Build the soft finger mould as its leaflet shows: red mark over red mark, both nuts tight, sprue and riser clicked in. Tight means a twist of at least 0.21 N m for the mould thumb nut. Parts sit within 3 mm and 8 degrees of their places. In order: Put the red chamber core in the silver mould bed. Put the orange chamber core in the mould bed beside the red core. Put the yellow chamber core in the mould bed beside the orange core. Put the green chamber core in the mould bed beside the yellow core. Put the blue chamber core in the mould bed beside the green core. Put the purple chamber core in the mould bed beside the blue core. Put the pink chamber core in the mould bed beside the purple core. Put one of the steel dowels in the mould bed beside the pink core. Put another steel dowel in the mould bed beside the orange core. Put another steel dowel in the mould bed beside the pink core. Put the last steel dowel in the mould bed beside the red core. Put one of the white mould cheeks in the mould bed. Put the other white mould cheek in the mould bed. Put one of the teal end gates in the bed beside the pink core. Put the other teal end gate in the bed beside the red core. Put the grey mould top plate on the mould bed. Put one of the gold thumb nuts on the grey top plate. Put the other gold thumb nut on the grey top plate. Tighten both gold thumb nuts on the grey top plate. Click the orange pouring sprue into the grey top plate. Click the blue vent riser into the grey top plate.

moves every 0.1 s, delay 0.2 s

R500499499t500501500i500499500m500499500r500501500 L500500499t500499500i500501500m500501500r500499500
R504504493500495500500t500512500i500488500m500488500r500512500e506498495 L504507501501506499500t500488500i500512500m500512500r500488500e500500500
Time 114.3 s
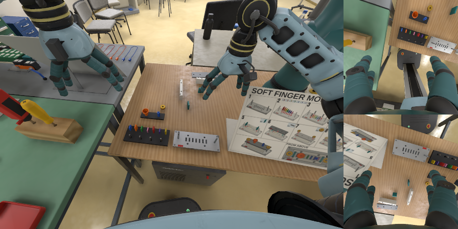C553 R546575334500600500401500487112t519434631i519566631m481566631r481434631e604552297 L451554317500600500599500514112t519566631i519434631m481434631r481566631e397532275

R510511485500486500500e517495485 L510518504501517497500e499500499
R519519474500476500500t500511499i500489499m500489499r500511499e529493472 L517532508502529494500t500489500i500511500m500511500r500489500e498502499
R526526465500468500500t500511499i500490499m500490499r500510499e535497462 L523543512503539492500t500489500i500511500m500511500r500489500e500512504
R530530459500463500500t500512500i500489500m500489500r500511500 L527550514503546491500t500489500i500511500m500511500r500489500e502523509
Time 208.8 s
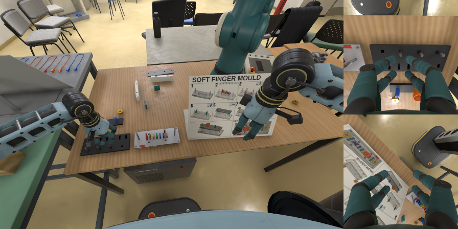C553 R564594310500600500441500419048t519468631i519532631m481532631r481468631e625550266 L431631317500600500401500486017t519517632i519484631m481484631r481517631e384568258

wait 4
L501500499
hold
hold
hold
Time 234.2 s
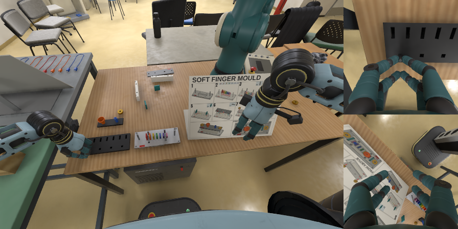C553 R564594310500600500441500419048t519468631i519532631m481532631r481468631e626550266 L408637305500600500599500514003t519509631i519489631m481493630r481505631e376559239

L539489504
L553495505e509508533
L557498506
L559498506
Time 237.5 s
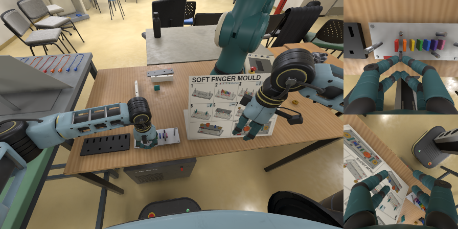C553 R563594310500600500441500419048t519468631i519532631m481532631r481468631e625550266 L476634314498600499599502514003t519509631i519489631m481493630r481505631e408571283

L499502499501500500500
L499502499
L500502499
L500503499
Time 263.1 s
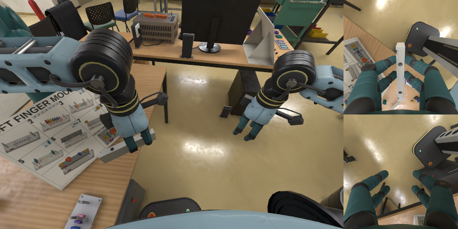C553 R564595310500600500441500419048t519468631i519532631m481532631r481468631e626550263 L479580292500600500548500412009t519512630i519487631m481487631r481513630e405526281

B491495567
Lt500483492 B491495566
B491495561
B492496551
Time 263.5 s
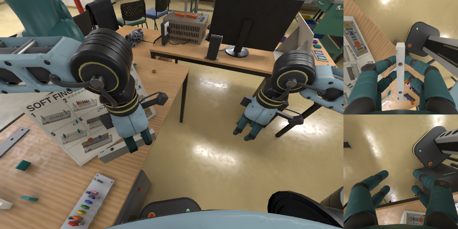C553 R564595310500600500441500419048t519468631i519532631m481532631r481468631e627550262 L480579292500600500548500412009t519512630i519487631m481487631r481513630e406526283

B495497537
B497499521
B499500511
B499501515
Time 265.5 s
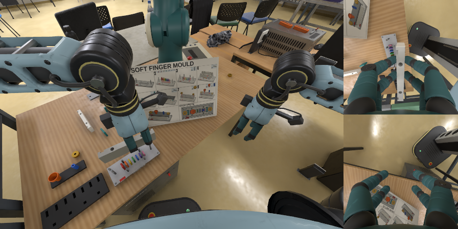C553 R564595310500600500441500419048t519468631i519532631m481532631r481468631e625550265 L479580292500600500548500412009t519512630i519487631m481487631r481513630e404526280

L493528502500497500500
L490544505500495500500
L487553506500494500500
L486558506500493500500
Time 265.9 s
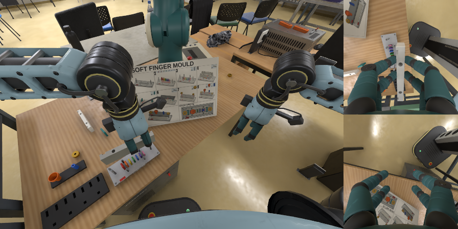C553 R564595310500600500441500419048t519468631i519532631m481532631r481468631e625550265 L478586293500600500549500413009t519512630i519487631m481487631r481513630e403528280

L486560506501493499500e490525499
L486560506501493499500
L487558506501494500500
L489549504501495500500
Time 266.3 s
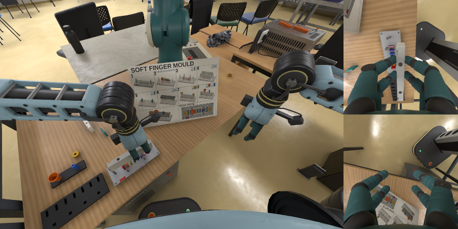C553 R564595310500600500441500419048t519468631i519532631m481532631r481468631e626550265 L474607296500600499557500418009t519512630i519487631m481487631r481513630e400538281

L492539502501497500500
L496523501
L498510500
hold
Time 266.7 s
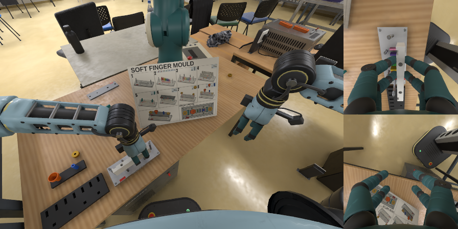C553 R564595310500600500441500419048t519468631i519532631m481532631r481468631e626550265 L470624297500600500561500421009t519512630i519487631m481487631r481513630e399546281

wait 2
L500500499
L502501500501499499500
L503502500
L502503500
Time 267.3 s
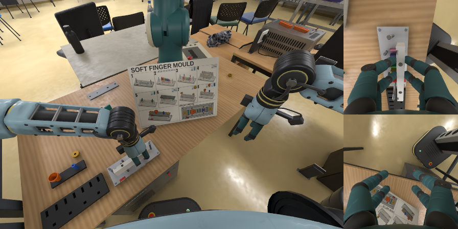C553 R564595310500600500441500419048t519468631i519532631m481532631r481468631e626550265 L470625298500600500561500421009t519512630i519487631m481487631r481513630e399547281

L500505499
L500506499
L499506499
L499505499
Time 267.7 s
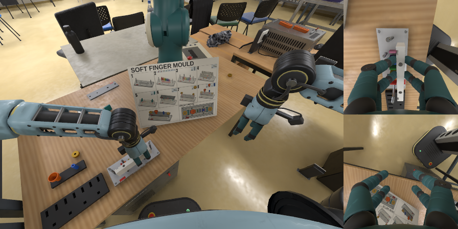C553 R564595310500600500441500419048t519468631i519532631m481532631r481468631e626550265 L471627298501600501562500421009t519512630i519487631m481487631r481513630e399548281

L499499499
hold
hold
hold
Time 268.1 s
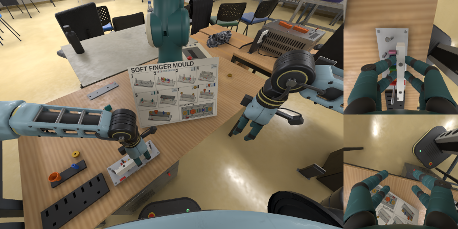C553 R564595310500600500441500419048t519468631i519532631m481532631r481468631e625550265 L471627298501600501562500421009t519513630i519487630m481487630r481513630e399549282

hold
hold
hold
hold
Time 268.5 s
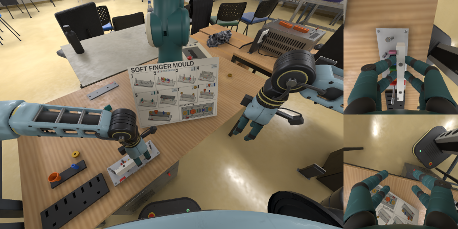C553 R564595310500600500441500419048t519468631i519532631m481532631r481468631e626550265 L471627298501600501562500421009t519513630i519487630m481487630r481513630e399548281

L499498499
L499497499
L499496500
hold
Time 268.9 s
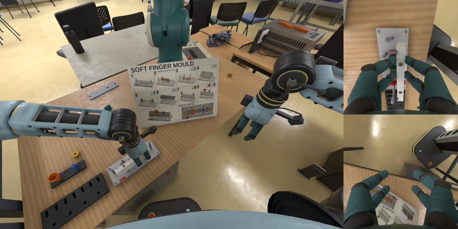C553 R564595310500600500441500419048t519468631i519532631m481532631r481468631e626550265 L471627298501600501562500421009t519513630i519487630m481487630r481513630e399548281

hold
L499499500
hold
hold
hold
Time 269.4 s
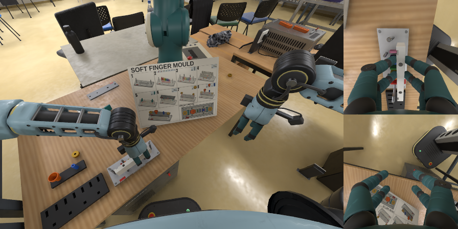C553 R564595310500600500441500419048t519468631i519532631m481532631r481468631e626550265 L471626298501600501562500421009t519513630i519487630m481487630r481513630e399548281

hold
L500501499
L500502499
L499503499
L499503499
L499503499
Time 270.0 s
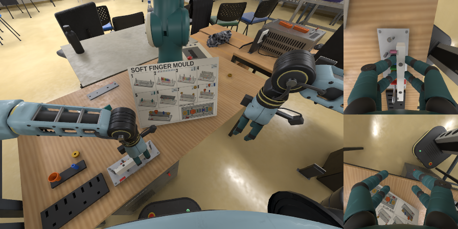C553 R564595310500600500441500419048t519468631i519532631m481532631r481468631e626550265 L471627298501600501562500421009t519513630i519487630m481487630r481513630e399548281

L500503499
L499499499
Lt500483493
hold
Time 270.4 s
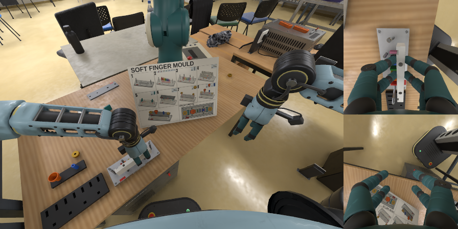C553 R564595310500600500441500419048t519468631i519532631m481532631r481468631e625550265 L471627299501600501562500421009t519513630i519487630m481487630r481513630e399549281

hold
hold
hold
L500499499
L500498499
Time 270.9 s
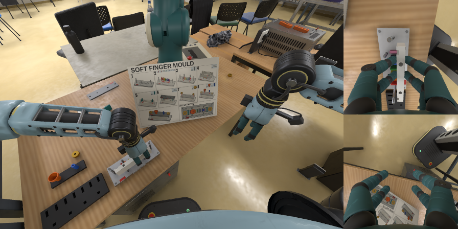C553 R564595310500600500441500419048t519468631i519532631m481532631r481468631e626550265 L470627298501600501562500421010t519513631i519487630m481487630r481513630e399548281

L500497498
L500498498
L500499498
hold
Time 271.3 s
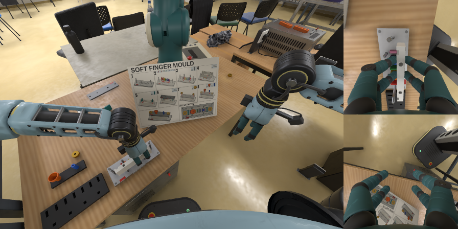C553 R564595310500600500441500419048t519468631i519532631m481532631r481468631e626550265 L471627298501600501562500421010t519513631i519487630m481487630r481513630e399548281

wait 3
L500501499
L500502499
L500503499
L499503499
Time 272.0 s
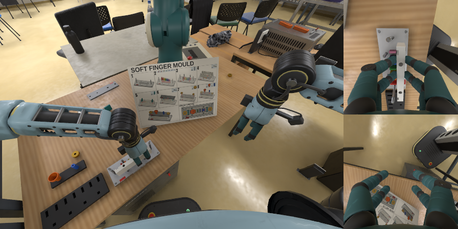C553 R564595310500600500441500419048t519468631i519532631m481532631r481468631e626550265 L471627298501600501562500421010t519513631i519487630m481487630r481513630e399548281

L499503499
L499503499
L499499499
hold
